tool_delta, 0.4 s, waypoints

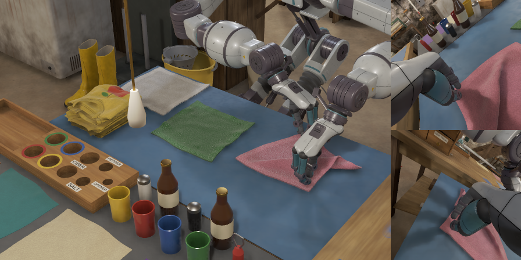R 311 965 1453, 11 99 -11, 64 -15 -75, 4, tips 22 46 153, 30 70 154, 6 70 154. L 283 967 1232, 1 100 1, 75 -1 66, 4, tips 22 -46 153, 30 -70 154, 6 -70 155. Base. Camera 1805, -2 55 84, 100 3 0

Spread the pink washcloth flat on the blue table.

R501499518500500500499t500501500i500500500m500500500 L500501518500500500501t500500500i500500501m500500500 B500500500
